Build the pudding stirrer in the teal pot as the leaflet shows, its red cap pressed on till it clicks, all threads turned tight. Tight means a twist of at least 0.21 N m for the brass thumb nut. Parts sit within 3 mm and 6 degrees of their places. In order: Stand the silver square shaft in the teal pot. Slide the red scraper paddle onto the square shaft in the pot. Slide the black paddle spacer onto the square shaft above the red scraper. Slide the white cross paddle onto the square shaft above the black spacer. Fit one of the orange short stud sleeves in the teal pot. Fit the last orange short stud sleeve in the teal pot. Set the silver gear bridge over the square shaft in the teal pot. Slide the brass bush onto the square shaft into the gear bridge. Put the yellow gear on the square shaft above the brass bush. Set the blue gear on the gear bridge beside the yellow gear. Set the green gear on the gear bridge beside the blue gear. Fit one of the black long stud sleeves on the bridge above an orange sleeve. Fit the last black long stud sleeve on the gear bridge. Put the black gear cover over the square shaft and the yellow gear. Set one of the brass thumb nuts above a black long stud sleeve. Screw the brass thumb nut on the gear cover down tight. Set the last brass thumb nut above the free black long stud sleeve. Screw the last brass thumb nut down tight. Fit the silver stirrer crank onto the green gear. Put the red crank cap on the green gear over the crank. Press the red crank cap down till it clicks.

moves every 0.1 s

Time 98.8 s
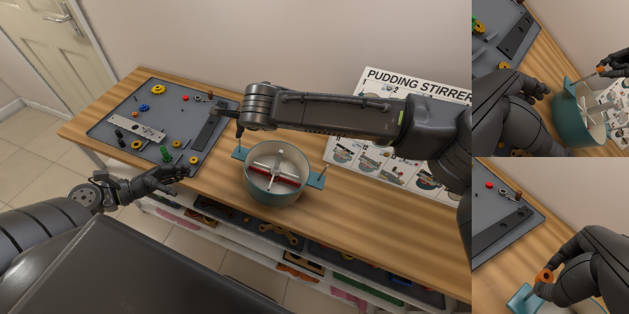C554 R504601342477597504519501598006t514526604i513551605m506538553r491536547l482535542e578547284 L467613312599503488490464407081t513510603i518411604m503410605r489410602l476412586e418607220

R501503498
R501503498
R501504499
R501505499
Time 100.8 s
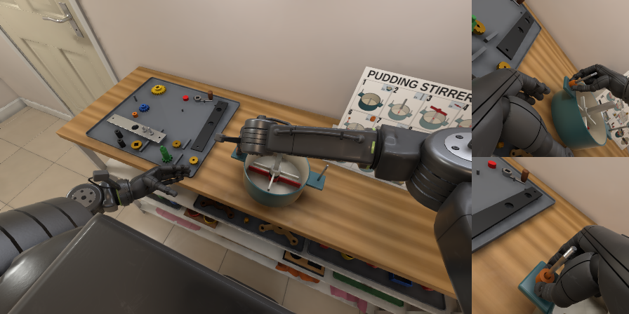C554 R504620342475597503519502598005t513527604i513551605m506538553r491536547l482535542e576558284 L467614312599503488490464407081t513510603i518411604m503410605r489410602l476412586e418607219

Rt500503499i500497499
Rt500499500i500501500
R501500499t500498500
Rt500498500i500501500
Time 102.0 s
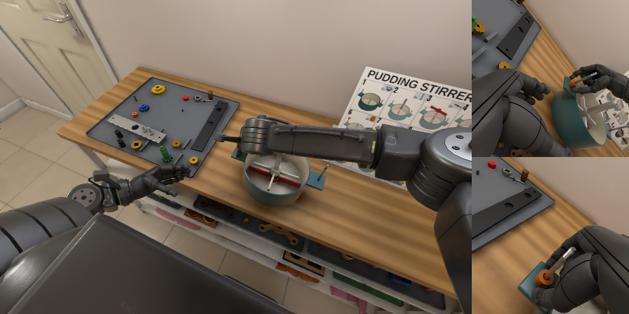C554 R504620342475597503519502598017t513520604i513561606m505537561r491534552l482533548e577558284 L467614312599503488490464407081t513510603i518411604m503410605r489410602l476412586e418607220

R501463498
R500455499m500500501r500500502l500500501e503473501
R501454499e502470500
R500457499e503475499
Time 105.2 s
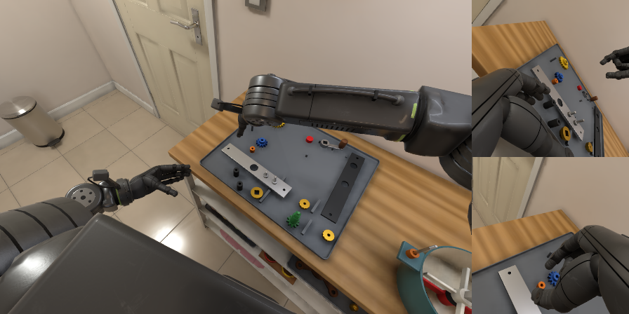C554 R505598341475597503519502598016t513519604i513560606m505537562r491533555l482532550e579544283 L467612311599503488490464407081t513510603i518411604m503410605r489410602l476412586e418607219

hold
hold
hold
hold
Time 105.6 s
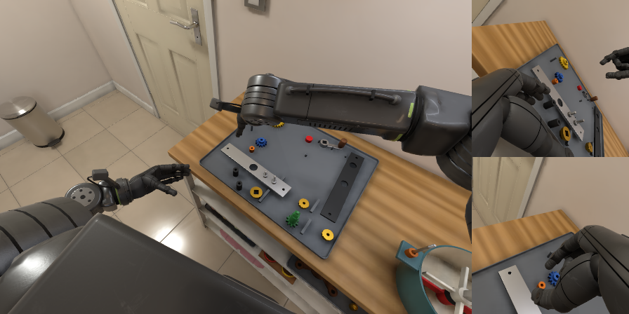C554 R504598342476597503519502598016t513519604i513560606m505537562r491533555l482532550e579544283 L467613312599503488490464407081t513510603i518411604m503410605r489410602l476412586e418607219

hold
hold
Rt500496501i500504501m500500504
Rt500488502i501512501m499503518
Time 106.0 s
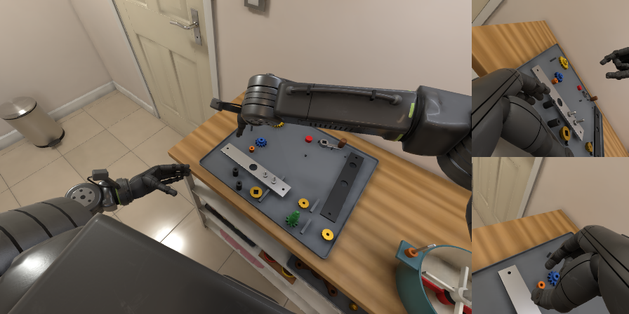C554 R504598342475597503519502598018t513519605i513561606m505537563r491533555l482532550e578544283 L467613312599503488490464407081t513510603i518411604m503410605r489410602l476412586e417607220

Rt500478501i503522500m498522536
Rt500476498i504521498m499543536
Rt500482497i505516498m501544522
Ri504508498m502532506
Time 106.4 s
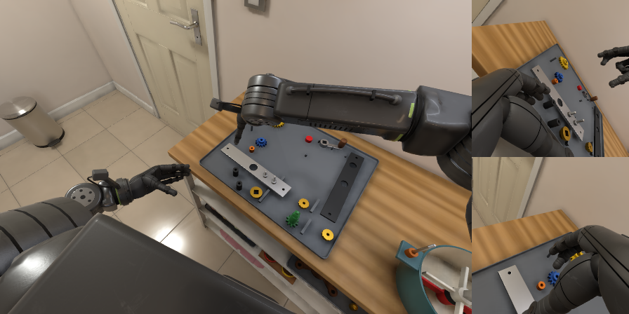C554 R504598342475597503519502598079t513491604i518587605m504580606r491533555l482532550e578545283 L467613312599503488490464407081t513510603i518411604m503410605r489410602l476412586e417607220

Rm501515500
hold
R501499499500499500500t500502501i500494501m500498500 Le502494501
R503499503500494497500t500508501i500488501m500491500
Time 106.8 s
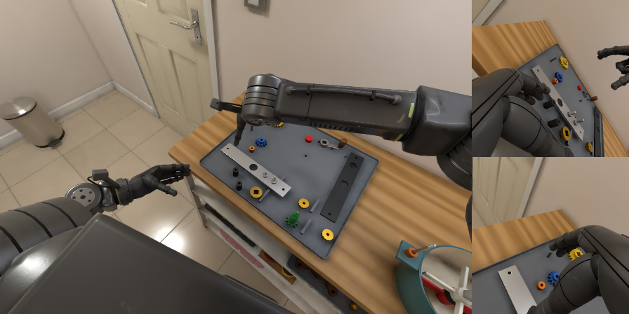C554 R504598342475597503518502598081t512490603i520587605m505588605r491533555l482532550e579545283 L467613312599503488490464407081t513510603i518411604m503410605r489410602l476412586e418607220

R506499508500487494500t500511501i500485501m500488500
R509501513500483492500t500511501i500488500m500489500
R511503516500481492500i500488500m500488500
R513515518501481492500t500505499i500489500m500488500
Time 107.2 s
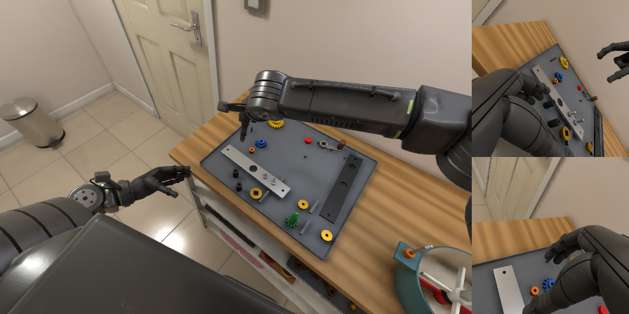C554 R507600346483599499501502600056t513503606i520569605m505573606r491533555l482532550e578545283 L467615312599503488490464407081t513510603i518411604m503410605r489410602l476412586e418607220

R513529518502481492500t500504499i500495500m500488500
R513543517502483492500t500508499i500496500m500495500e493520503
R513551517502484493500t500509500m500496500
R513555516502485493500t500510500
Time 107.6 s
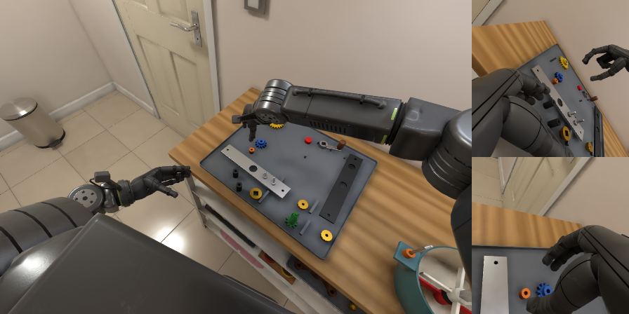C554 R511613352493600498480501598040t513510605i520562605m505563606r491533555l482532550e577551284 L467615312599503488490464407081t513510603i518411604m503410605r489410602l476412586e418607219

R512555516503485494500t500502499i500497499m500497499e490542499
R509549512503489495500t500501500i501500500m501500500e490548496
R506542507502493497500t500502500i500499500m500499500e491546494
R503527502t500507499i500498500m500498499r500501499l501501499e494530495
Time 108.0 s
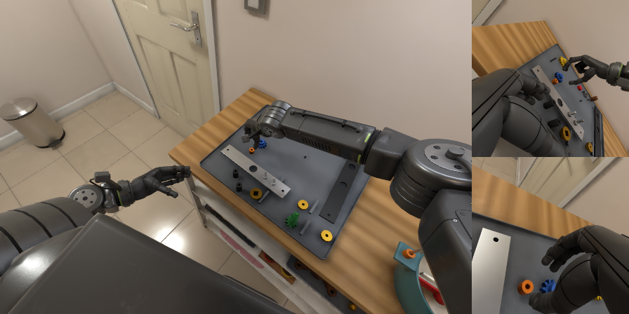C554 R515631357500600499466501594034t513514605i520561605m505561605r491533555l482532550e573566283 L467615311599503488490464407081t513510603i518411604m503410605r489410602l476412586e418607219

Rt500501500i500501500m500500499r500501500l501500500e497515497
Rt500501500m500501500
R501500498t500499500m500502501r500500501
hold
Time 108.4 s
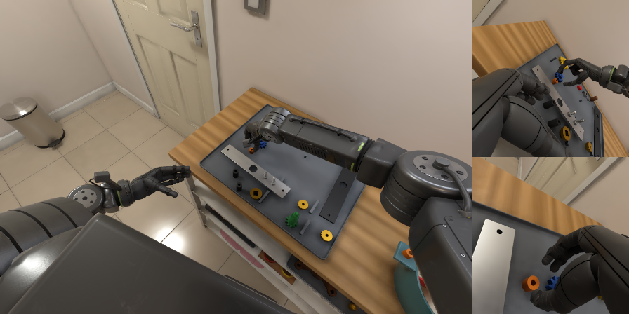C554 R515634358500600500465500594032t513517604i520562605m505562605r492534555l483533550e573570282 L467615311599503488490464407081t513510603i518411604m503410605r489410602l476412586e418607219

hold
R500504499
R500509499e496511498
R500514499e495519495
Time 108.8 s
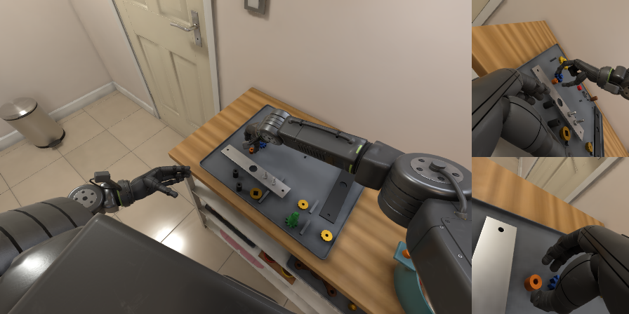C554 R515636358500600500465500594032t513517604i520562605m505562605r492534556l483533550e572571282 L467615311599503488490464407081t513510603i518411604m503410605r489410602l476412586e418607219

R501515499e495521494
R501515499501500500500e495519494
R501512499e495515496
R500508499e496510497
